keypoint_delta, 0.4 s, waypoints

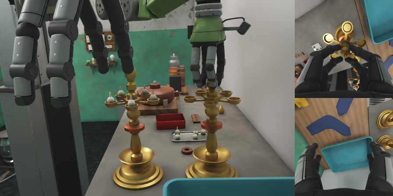R -69 49 288, 0 100 0, 31 0 95, 126, tips 18 -74 147, 18 74 147, -18 74 147, -18 -74 147. L 140 142 628, 0 100 -1, -49 -1 -87, 18, tips 18 20 145, 18 -14 145, -18 -10 145, -18 11 145. Base. Camera 391, -2 27 96, 100 6 0

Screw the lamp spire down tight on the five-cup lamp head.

R500500500 L499500500489500481512500521t501512502i500490502m500483501r500516501 B500500500
